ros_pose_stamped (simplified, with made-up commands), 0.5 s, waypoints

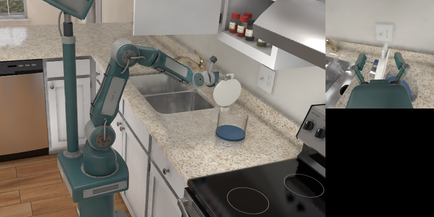R 647 20 287, 97 24 -6, 24 -97 1, 63. Camera -442 -1406 930, 43 79 -43, 89 -45 6
pose: {position: {x: 0.6465, y: 0.0199, z: 0.2867}, orientation: {x: -0.722, y: -0.090, z: -0.681, w: 0.079}}
gripper: {position: 0.0635}

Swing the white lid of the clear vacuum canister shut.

pose: {position: {x: 0.6851, y: -0.0200, z: 0.2859}, orientation: {x: -0.722, y: -0.090, z: -0.681, w: 0.079}}
